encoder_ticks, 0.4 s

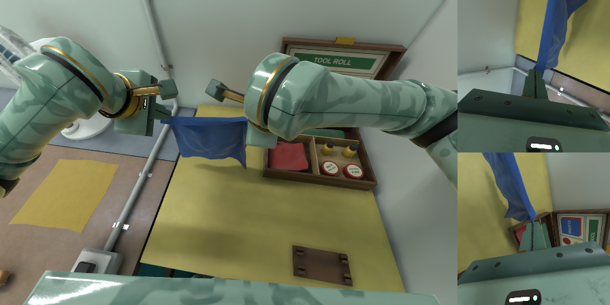R joints 87 20 -75 129 103 -141 64, 447 -39 1041, 62 5 -78, 78 -10 61, 2. L joints 60 44 -43 138 95 -128 16, 463 170 1036, 59 -16 -79, -79 7 -60, 1. Torso joints 304. Base. Head 3 54. Camera 152 4 1329, 58 3 -81, 5 -100 0
3039,2280,1194,3518,3219,443,2775,2,2736,2543,1563,3618,3129,596,2235,1,304,0,0,2048,2081,2667

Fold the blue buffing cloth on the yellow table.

3088,2274,1123,3555,3252,484,2845,5,2729,2577,1532,3674,3158,586,2296,0,303,0,0,2048,2083,2666
